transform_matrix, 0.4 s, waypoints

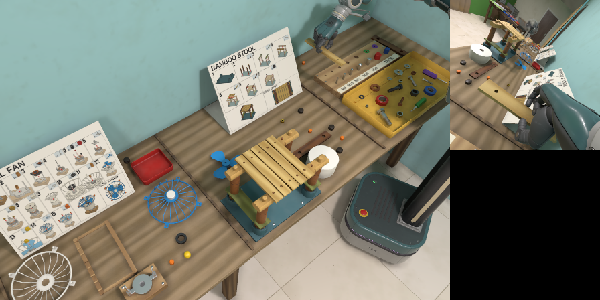R 579 -26 216, 4 13 -99, 33 93 14, 14, tips 18 26 107, 17 67 108, 6 43 67, -9 40 59, -20 38 54. Base. Camera 321 1265 1181, 29 -53 -80, -87 -49 0
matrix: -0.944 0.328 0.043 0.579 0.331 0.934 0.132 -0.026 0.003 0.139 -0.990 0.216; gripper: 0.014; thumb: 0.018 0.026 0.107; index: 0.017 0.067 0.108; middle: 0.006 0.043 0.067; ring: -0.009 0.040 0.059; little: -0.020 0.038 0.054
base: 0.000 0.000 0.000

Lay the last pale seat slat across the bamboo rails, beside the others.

matrix: -0.996 0.093 0.014 0.486 0.094 0.971 0.220 0.096 0.007 0.220 -0.975 0.264; gripper: 0.000; thumb: 0.018 0.031 0.104; index: 0.018 0.060 0.105; ring: -0.010 0.040 0.059
